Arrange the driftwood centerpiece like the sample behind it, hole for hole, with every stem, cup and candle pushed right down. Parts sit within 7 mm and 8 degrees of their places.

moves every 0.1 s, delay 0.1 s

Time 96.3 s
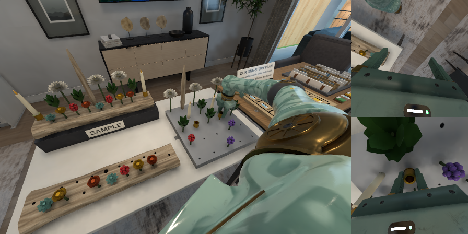C544 R573639400502600500542499409029e586560335 L376577208500600500428500431110e395539140 E457544

R500465500
R500458500
R500452500
R498447498
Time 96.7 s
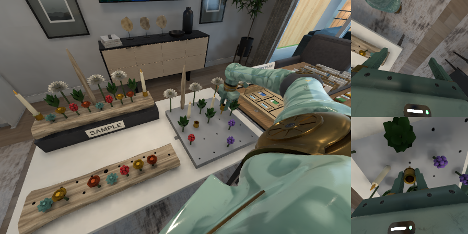C544 R573623400503600500542499409029e591551333 L376577208500600500428500431110e395539140 E457544

R494447495
R485454487
R473467477
R464484469
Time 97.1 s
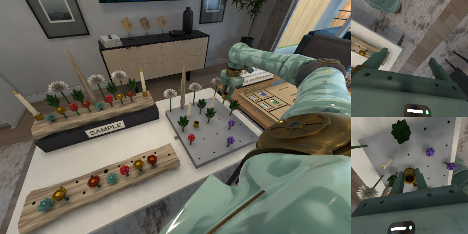C544 R565604394503600500542499409029e596543330 L376577208500600500428500431110e395539140 E457544

R459499465
R458509464
R458514464
R458515464
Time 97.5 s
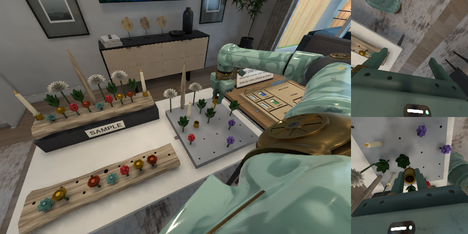C544 R550606381503600501542499409029e597541329 L376577208500600500428500431110e395539140 E457544

R458515464
R458514464
R459514464
R459514464e484516511
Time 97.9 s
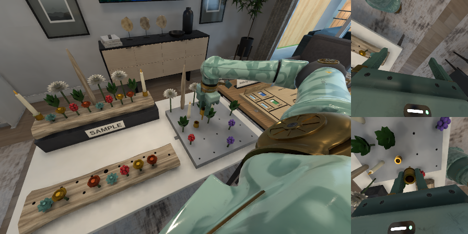C544 R532612367502600501542500409029e594547332 L376577208500600500428500431110e395539140 E457544

R459514464
R459513465
R459514465
R459514465
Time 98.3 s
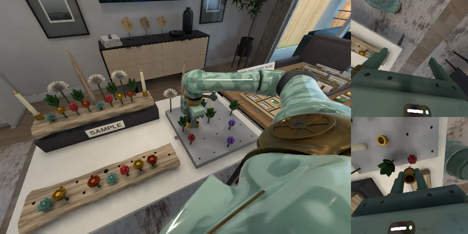C544 R513618351502600501542500409029e584556337 L376576208500600500428500431110e395539140 E457544

R459514465
R461514466499500501500
R463514468
R471515475
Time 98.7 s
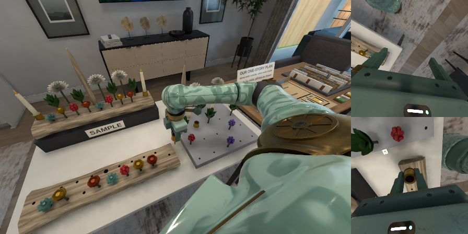C544 R497623337501600500542500409029e570566341 L376576208500600500428500431110e395539140 E457544

R483515485
R494513494
hold
hold
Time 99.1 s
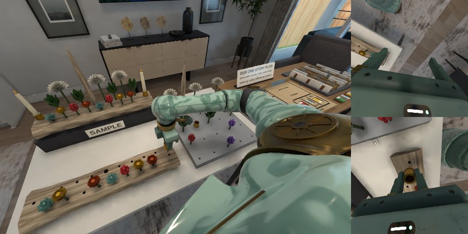C544 R494627335501600500542500409029e565570341 L376576208500600500428500431110e395539140 E457544

hold
hold
R504506501
R506511502
R505514502
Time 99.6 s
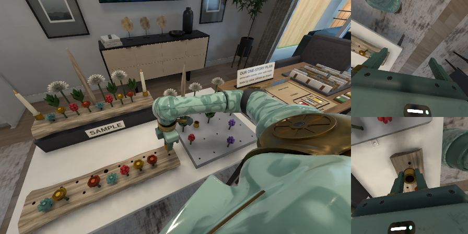C544 R495629335501600500542500409029e566571340 L376576208500600500428500431110e395539140 E457544

R502515501
R500516500
R500517499
R501518500
